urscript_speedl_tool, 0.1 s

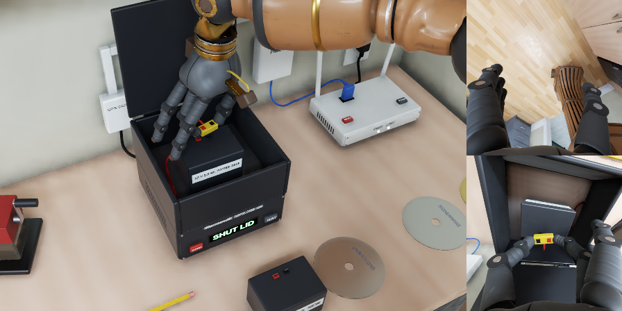R -28 582 627, -8 100 2, -76 -5 -65, 29, tips 0 -25 145, 23 81 144, 0 21 146, -23 81 144. L -285 551 -344, 0 100 0, 32 0 95, 126, tips 0 76 145, 23 -74 147, 0 -74 147, -23 -74 147. Camera 767, 2 72 69, 100 -2 0

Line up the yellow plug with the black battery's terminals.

speedl(in_tool([-0.018, 0.012, 0.008, 0.06, 0.14, 0.60]), a=5) # right
rq_move(226) # right
set_thumb([0.000, 0.000, 0.000]) # right
set_index([0.000, -0.010, 0.006]) # right
set_middle([0.000, 0.000, 0.000]) # right
set_ring([0.000, -0.012, 0.003]) # right
speedl(in_tool([0.000, 0.000, 0.000, 0.00, 0.00, 0.00]), a=5) # left
rq_move(0) # left
set_thumb([0.000, 0.000, 0.000]) # left
set_index([0.000, 0.000, 0.000]) # left
set_middle([0.000, 0.000, 0.000]) # left
set_ring([0.000, 0.000, 0.000]) # left
